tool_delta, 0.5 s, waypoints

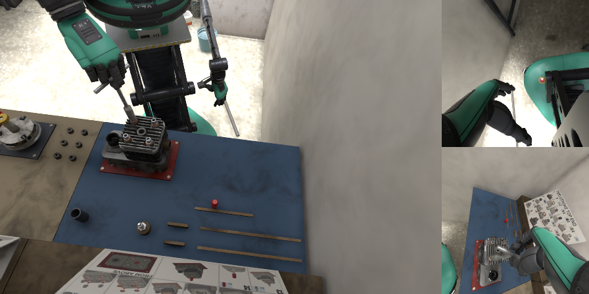R -214 405 391, -11 99 5, 74 12 -66, 2, tips 14 37 124, 24 52 126, 6 55 125, -10 42 57, -22 41 52. L -1 886 777, -44 76 48, -61 -65 46, 96, tips 15 12 123, 21 -106 124, 4 -106 125, -13 -107 122, -28 -104 102. Base. Camera 1522, 5 87 48, 100 -6 0

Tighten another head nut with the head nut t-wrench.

R500501504500500500498t499506498i499499500m500495498r500500500l500500501 L500500500 B500500500
